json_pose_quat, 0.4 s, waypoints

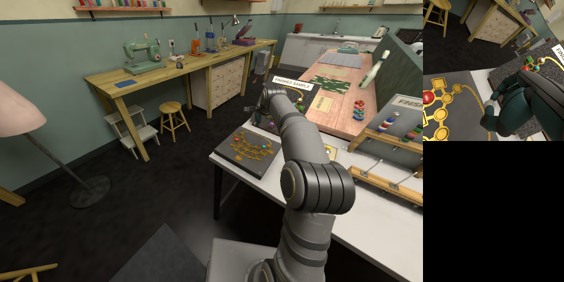R 611 37 132, 0 0 -100, 100 -6 0, 5, tips 14 26 90, 16 49 92, 6 37 55. Base. Head 8 42. Camera 39 171 528, 73 10 -68, 14 -99 0
{"arm": {"position": [0.611, 0.037, 0.132], "rotation": [0.002, -0.727, -0.686, 0.000], "gripper": 0.005, "thumb": [0.014, 0.026, 0.090], "index": [0.016, 0.049, 0.092], "middle": [0.006, 0.037, 0.055]}, "base": [0.000, 0.000, 0.000], "head": [0.140, 0.731]}

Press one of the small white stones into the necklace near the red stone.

{"arm": {"position": [0.649, 0.077, 0.075], "rotation": [0.000, -0.719, -0.696, -0.003], "gripper": 0.000, "thumb": [0.014, 0.028, 0.088], "index": [0.016, 0.044, 0.089], "middle": [0.006, 0.037, 0.054]}}
